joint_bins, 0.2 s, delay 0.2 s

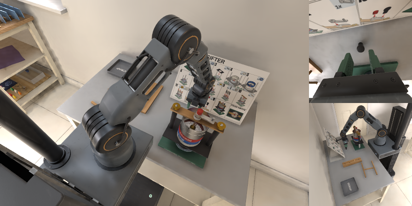R joints 26 42 104 -1 35 -26, 467 -202 78, -1 0 -100, 0 -100 0, 43. Torso joints 509. Base. Camera -100 -217 741, 57 25 -78, 45 -89 5

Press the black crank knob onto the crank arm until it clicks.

128 131 127 128 125 128 115 128 128 128 128
